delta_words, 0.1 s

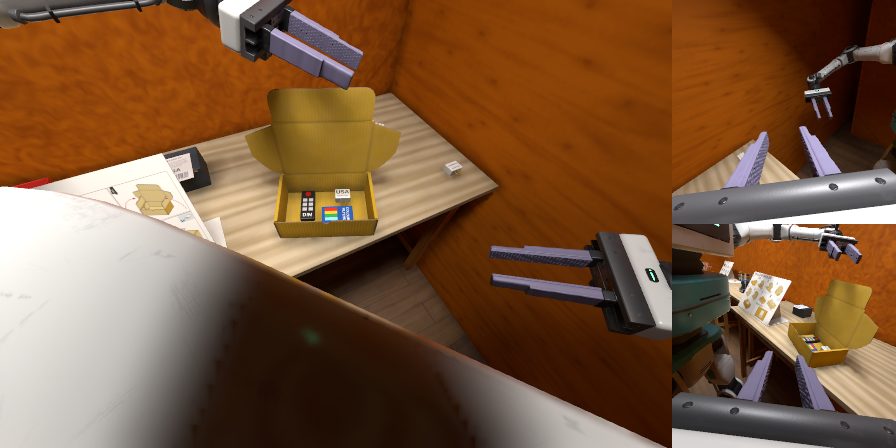R 264 342 138, -90 34 29, 31 0 95, 39. L 19 158 384, 91 34 -25, -27 2 -96, 53. Base. Head 24 57. Camera 1343, 0 84 54, 100 0 0

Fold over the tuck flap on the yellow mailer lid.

R right 0 L left 3 up 7 tipnear 1 cw 2 B500500500
